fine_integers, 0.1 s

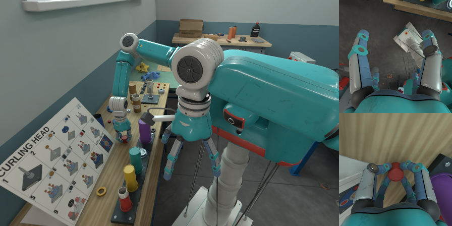R 285 -497 23, 0 0 -100, -17 98 0, 28, tips 0 -20 124, 21 0 123, 0 21 124, -20 0 123. L 418 -23 356, 0 0 -100, -1 -100 0, 126, tips 0 73 123, 73 0 123, 0 -73 123, -73 0 123. Base. Camera 661 117 663, -64 -52 -57, -64 77 2
28459,-49652,2321,-2729,31271,-2,2778,0,-1980,12377,2134,0,12308,0,2137,12354,-2032,0,12347,41752,-2332,35624,-31403,81,23,12610,0,7271,12313,7281,0,12308,0,-7279,12308,-7280,0,12308,0,0,0

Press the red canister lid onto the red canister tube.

28450,-49653,2317,-2729,31271,-4,1278,0,-324,11505,-16,0,11159,0,-202,11103,227,0,11092,41745,-2327,35632,-31405,81,10,12610,0,7274,12311,7282,0,12307,0,-7281,12308,-7280,0,12308,6,0,0
